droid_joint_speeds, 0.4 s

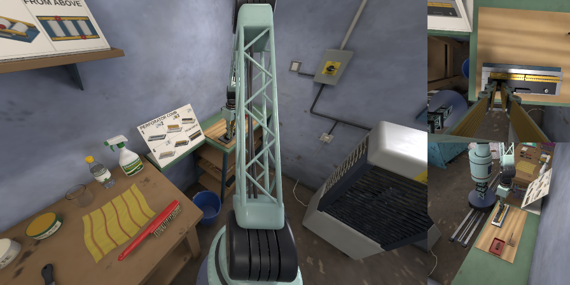R joints 50 44 103 0 33 133, 530 -599 916, 0 0 -100, -6 -100 0, 14. Torso joints 162. Base. Camera 36 147 1600, 50 -57 -65, -75 -66 0

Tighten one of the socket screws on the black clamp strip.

[0.00, 0.00, 0.00, -0.01, 0.00, -1.53, 0.92, 0.000, 0.000, 0.000, 0.000]
